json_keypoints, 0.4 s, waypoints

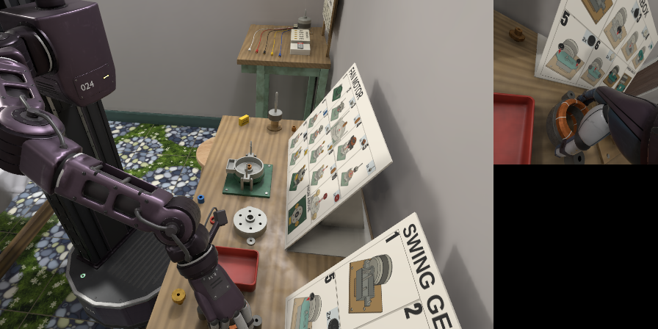R 683 -300 32, 0 0 -100, 94 -34 0, 71, tips 13 -2 105, 20 82 105, 5 82 105, -8 34 54, -18 33 49. Base. Camera 825 -517 578, -35 69 -63, 89 45 0
{"arm": {"points": [683.2, -299.8, 151.6, 639.7, -284.7, 31.8, 725.8, -315.3, 31.5], "thumb": [12.6, -2.1, 104.9], "index": [20.3, 81.7, 105.1], "middle": [4.9, 82.0, 105.5], "ring": [-8.0, 33.7, 54.3], "little": [-17.8, 32.6, 49.2]}, "base": [0.0, 0.0, 0.000]}

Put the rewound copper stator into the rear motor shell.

{"arm": {"points": [683.2, -299.9, 157.5, 647.3, -287.5, 37.6, 718.1, -312.7, 37.4], "thumb": [15.7, 43.1, 97.7], "index": [18.4, 54.6, 104.0], "middle": [5.0, 60.6, 103.5], "ring": [-8.0, 33.7, 50.6], "little": [-17.3, 33.3, 45.7]}, "base": [0.0, 0.1, 0.000]}
